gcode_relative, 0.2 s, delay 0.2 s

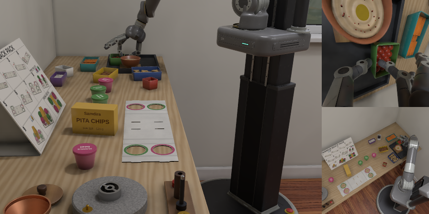R 254 -699 55, 38 -22 -90, 78 -44 44, 16, tips 0 -21 175, 30 111 167, 0 18 178, -30 111 167. Base. Camera 1252 1099 521, -53 -77 -35, -83 56 2

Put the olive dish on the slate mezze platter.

G91 G1 X6.1 Y1.6 Z23.4 A0.2 B0.0 C-0.8 S16.4
M100 (index) 0.0 1.1 -1.4
M100 (ring) 0.0 1.1 -1.4
